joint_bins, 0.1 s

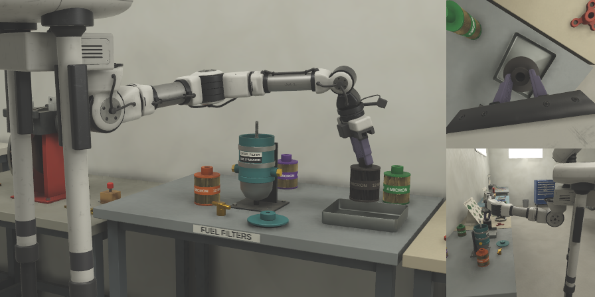R joints -12 96 89 68 -84 -78 -35, 890 -271 174, 30 -12 -95, -38 -92 -1, 35. Torso joints 606. Base. Camera -427 -1352 466, 60 78 -16, 79 -61 0

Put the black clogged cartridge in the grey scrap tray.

128 128 128 127 128 128 128 71 128 128 128 128
